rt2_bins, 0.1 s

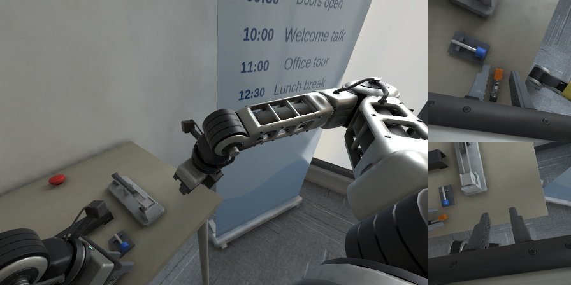R 388 -198 895, 47 11 -88, 23 -97 0, 32. L 378 -4 788, 18 -40 -90, -91 -41 0, 33. Base. Camera 110 -56 1207, 67 -53 -52, -62 -78 0

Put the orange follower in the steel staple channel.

0 128 128 128 128 128 128 181 128 128 123 128 128 128 179 128 128 128
